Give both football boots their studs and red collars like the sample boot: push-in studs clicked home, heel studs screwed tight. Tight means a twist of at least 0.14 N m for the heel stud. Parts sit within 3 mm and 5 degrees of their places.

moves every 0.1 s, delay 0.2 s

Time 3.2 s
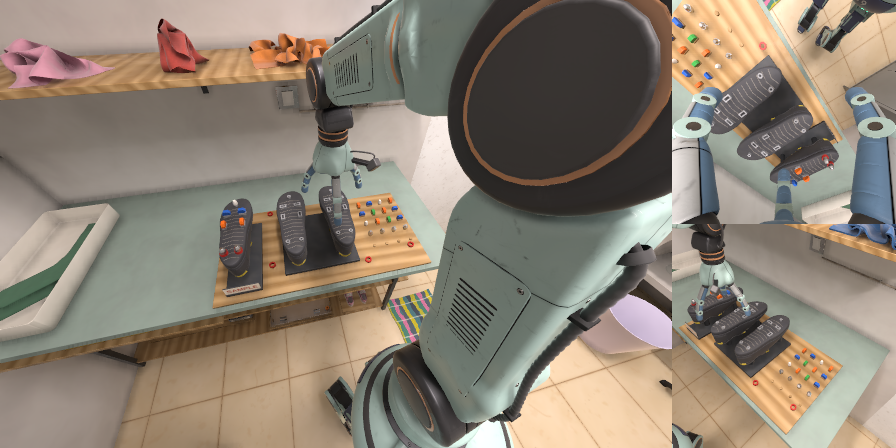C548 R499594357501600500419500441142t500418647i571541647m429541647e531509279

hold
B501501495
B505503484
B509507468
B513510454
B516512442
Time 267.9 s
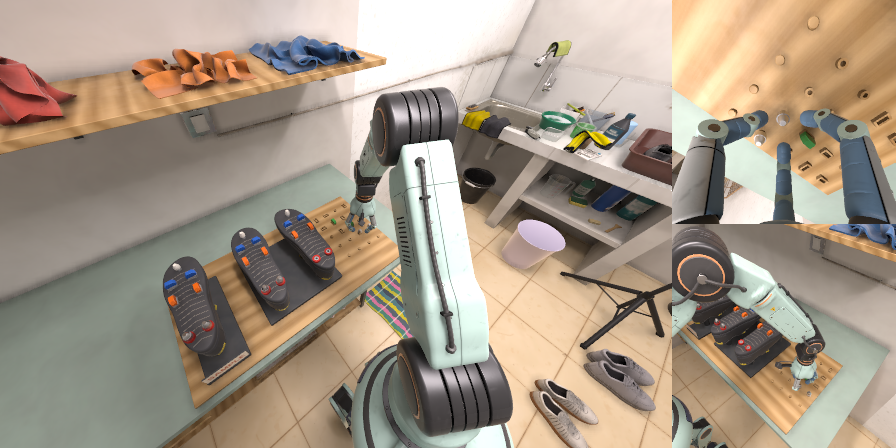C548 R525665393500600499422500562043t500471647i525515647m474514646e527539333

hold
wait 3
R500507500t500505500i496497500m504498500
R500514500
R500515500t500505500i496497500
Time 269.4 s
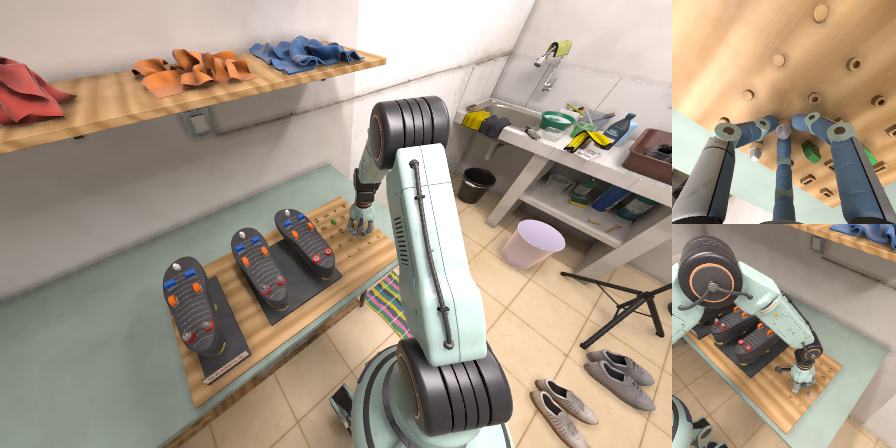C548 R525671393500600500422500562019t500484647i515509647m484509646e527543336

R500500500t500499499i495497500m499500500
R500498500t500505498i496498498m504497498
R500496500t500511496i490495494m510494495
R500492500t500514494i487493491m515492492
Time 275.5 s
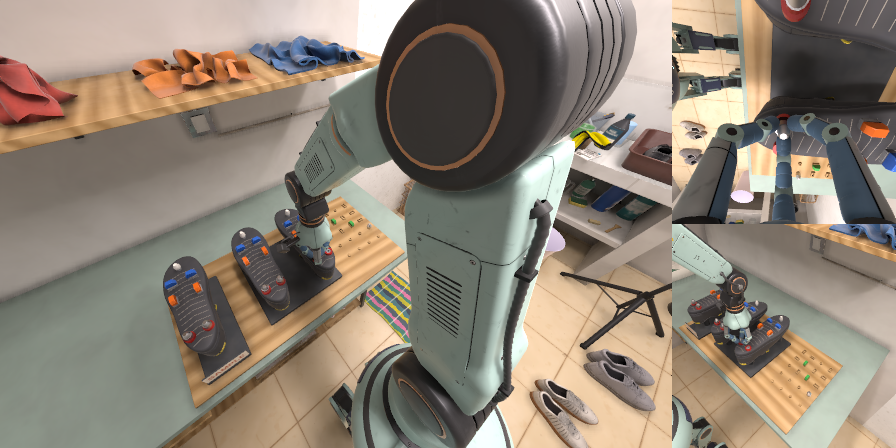C548 R486634341499600500500500600013t500486647i513505646m487507645e522512289

R501501502500552500500
R501501501500552500500
R501501501500553500500
R501501501500552500500
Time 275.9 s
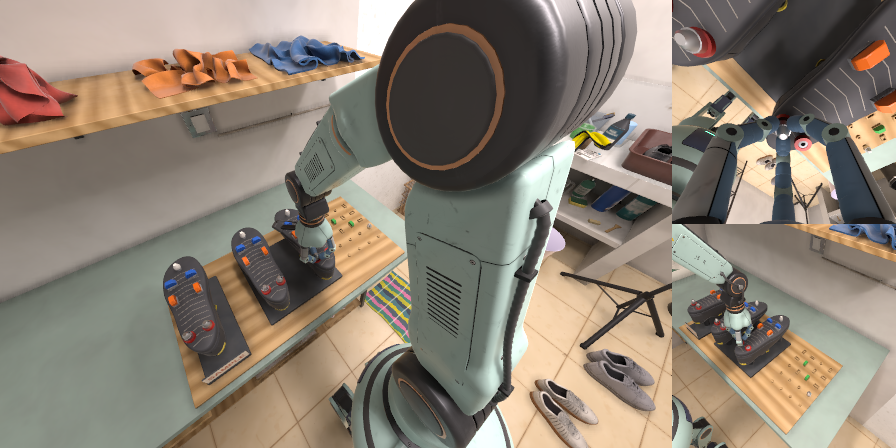C548 R486634341500600500571500570013t500485647i512506646m486506645e522512289

R501501501500553500500
R501501501500552500500
R500501501500552500500t500515493i486493492
R500501500500552500500
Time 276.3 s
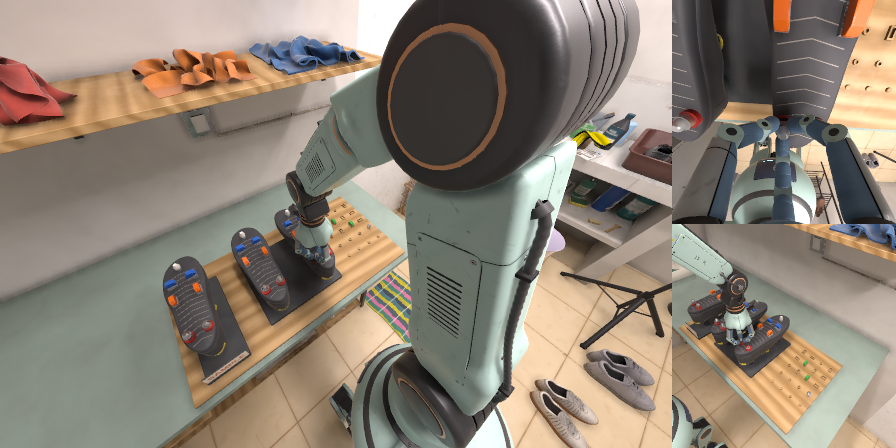C548 R486634341499600500600501498013t500486647i511506646m485506646e522512288

R500501500499548500500
R500501500499527499500
R500501500500509499500
Ri487491492m515490492
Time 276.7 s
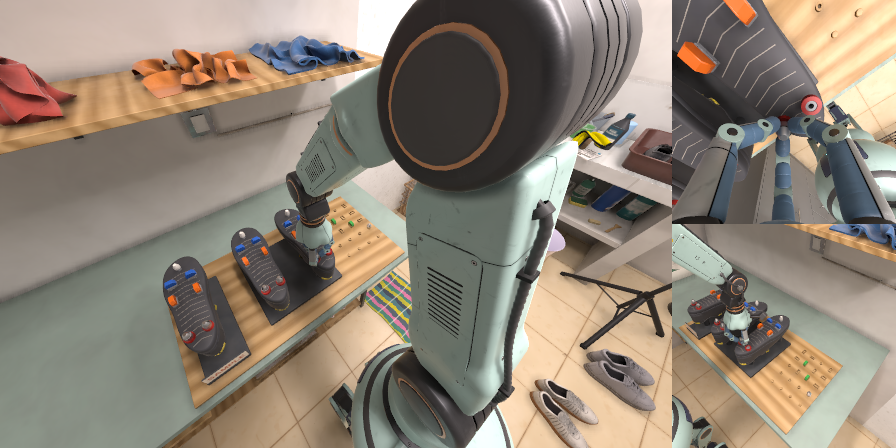C548 R486634341499600500574500433013t500487647i511507646m485507646e522512289

hold
R500500500500500500500t500510495i491493494m511493494
Rt500503499i497498499m503498499
R500500500500498500500t500499500i501501500m499500500
R500499500500494500500t500497500i502502500m497501500
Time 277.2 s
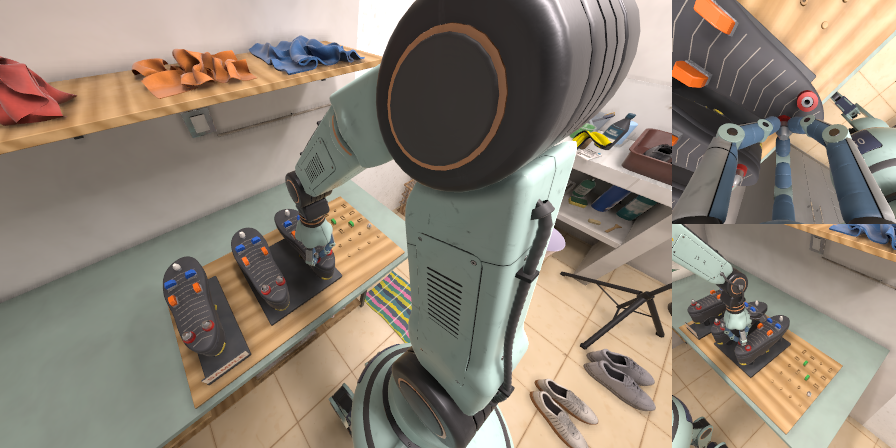C548 R487634341500600500572500430014t500486647i512507646m485507646e522512288

R500500500500486500500t500494500i504503500m496502500
R500500500500468500500t500490499i508504500m492505500
R500500500500450500500t500492499m495504500
R500500500500443500500t500496500m499502500
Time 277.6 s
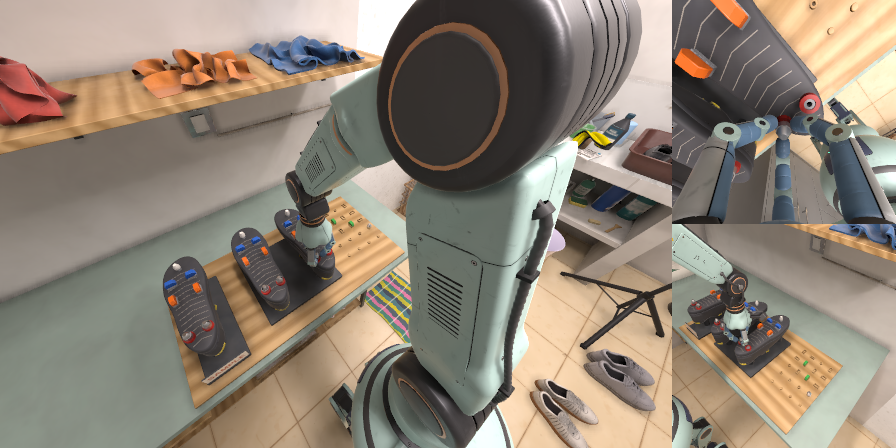C548 R487634341500600500587500451025t500480647i516510646m480509646e522512288

R500500500500443500500
R500500500500441500500
R500500500500442500500
R500500500500442500500
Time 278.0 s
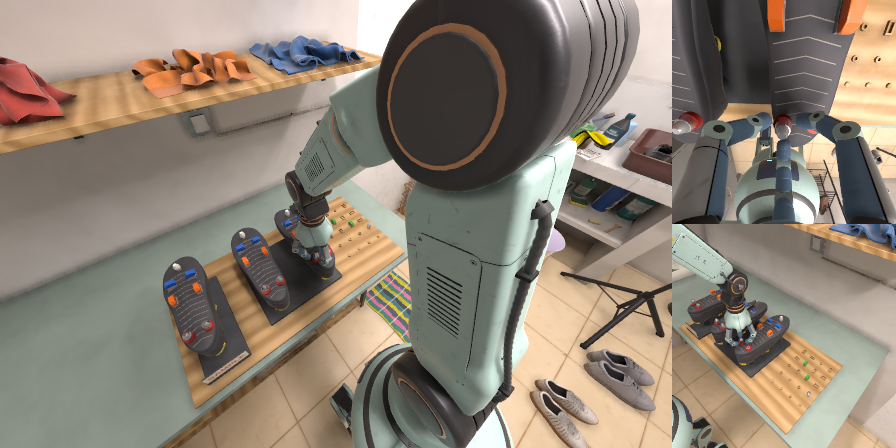C548 R487634341500600500593500537032t500476647i521512646m479512646e522512288

R500500500500441501500
R500500500500442501500
R500500501501442500500
R500500500501442500500
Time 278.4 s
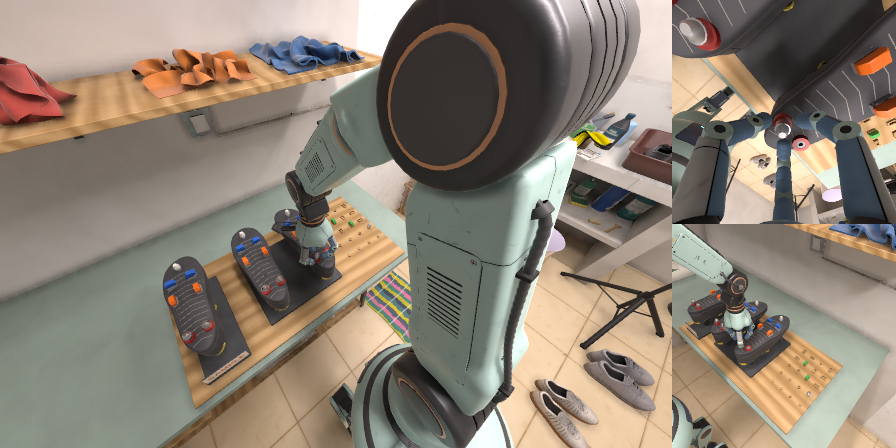C548 R487634341500600500530500595032t500476647i521512646m479512646e522512288

R500500500500442500500
R500500500500442500500
R500500500500441500500
R500500500500442500500
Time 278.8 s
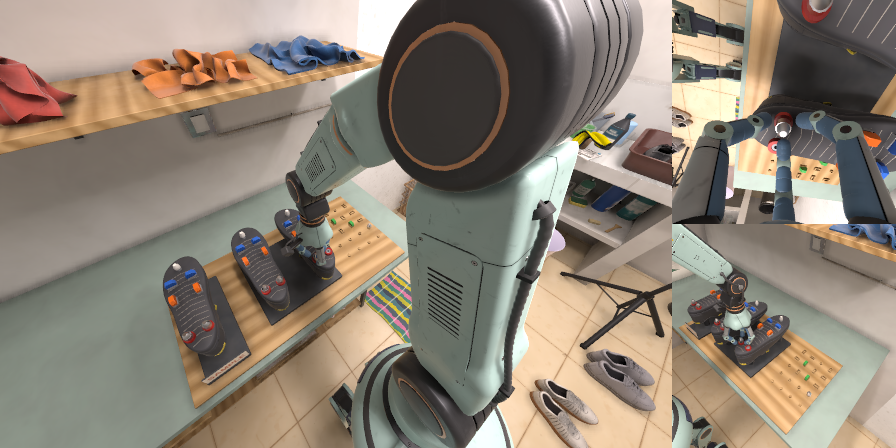C548 R487634341500600500445500583032t500476647i521512646m479512646e522512288

R500500500500442500500
R500500500501442500500
R500500500501442500500
R500500500500443499500
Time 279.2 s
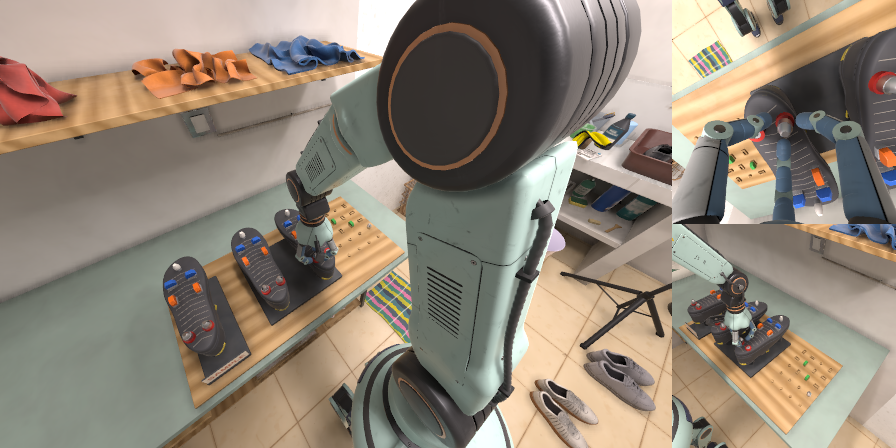C548 R487634341500600500400499509032t500476647i521512646m479512646e522512288

R500500500500442499500
R500500500500442500500
R500500500500442501500
R500500500500442500500
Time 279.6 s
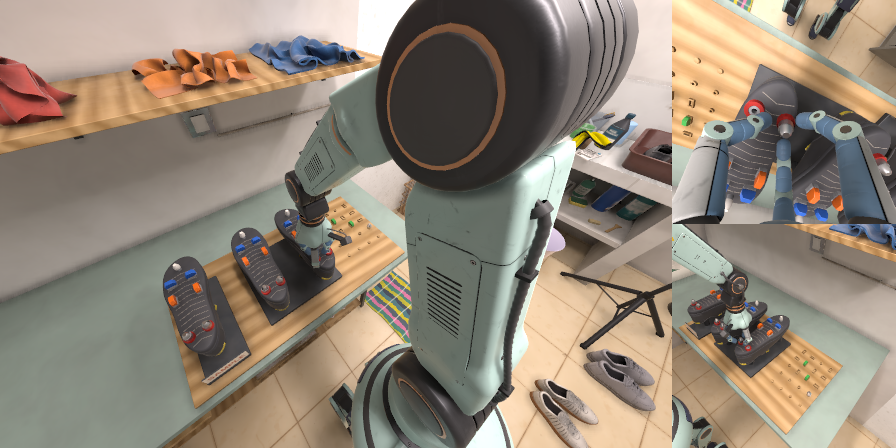C548 R487634341500600500430500429032t500476647i521512646m479512646e522512288

R500500500501441500500
R500500500500441500500
R500500500500447500500
R500500500500468500500
